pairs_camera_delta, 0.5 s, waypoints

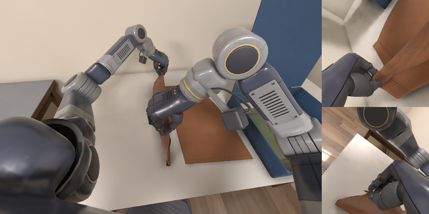R 8 63 355, 0 64 77, -100 5 -4, 0, tips 14 35 124, 21 49 125, 3 48 126, -13 47 122, -28 49 109. L -5 -188 721, -8 46 89, -100 0 -10, 0, tips 20 -46 123, 22 -60 127, 5 -44 124, -12 -47 122, -27 -49 109. Base. Head 25 50. Camera 1356, 1 -64 -77

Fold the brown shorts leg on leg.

R: position x=+6 y=+0 z=+0 rotation rx=+0.0 ry=-0.2 rz=+0.2 thumb thumb_x=+6 thumb_y=+39 thumb_z=-21 index index_x=-3 index_y=-24 index_z=-13 middle middle_x=+2 middle_y=-13 middle_z=-7 ring ring_x=+0 ring_y=+0 ring_z=+0 little little_x=+0 little_y=+0 little_z=+0 | L: position x=+5 y=+0 z=+0 rotation rx=+0.0 ry=-0.3 rz=+0.2 grip=+1 thumb thumb_x=+1 thumb_y=-36 thumb_z=-23 index index_x=-2 index_y=+27 index_z=-12 middle middle_x=+0 middle_y=+8 middle_z=-6 little little_x=+0 little_y=+0 little_z=+0 | base forward=+54 left=-98 turn_left=+0.0
